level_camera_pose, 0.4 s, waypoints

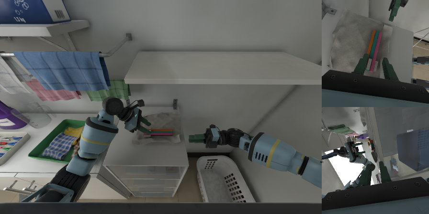R 157 499 293, -99 14 5, 14 99 0, 22. L -64 452 328, 62 78 3, 5 0 -100, 40. Base. Head 0 43. Camera 1398, 0 68 73, 100 0 0
R539625323401514505514599500022 L484613332562578503505500400040 B500500500 E500500

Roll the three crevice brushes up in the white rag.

L466613325568573505508500400037 E499500
